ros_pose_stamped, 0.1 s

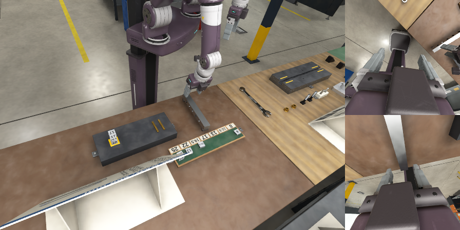R 321 -270 99, -23 17 -96, -59 -80 0, 58. L 350 2 294, 0 0 -100, 0 -100 0, 94. Base. Camera 538 -946 700, -27 61 -74, 86 50 9
right_pose: {position: {x: 0.3214, y: -0.2702, z: 0.0988}, orientation: {x: -0.940, y: 0.310, z: 0.139, w: 0.047}}
right_gripper: {position: 0.0580}
left_pose: {position: {x: 0.3503, y: 0.0024, z: 0.2942}, orientation: {x: -1.000, y: 0.000, z: 0.001, w: 0.001}}
left_gripper: {position: 0.0940}
base: {forward: 0.0000, left: 0.0000, turn_left: 0.000}

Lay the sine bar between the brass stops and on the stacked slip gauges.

right_pose: {position: {x: 0.3457, y: -0.2883, z: 0.0850}, orientation: {x: -0.940, y: 0.309, z: 0.139, w: 0.047}}
left_pose: {position: {x: 0.3499, y: 0.0029, z: 0.2943}, orientation: {x: -1.000, y: 0.000, z: 0.000, w: 0.000}}
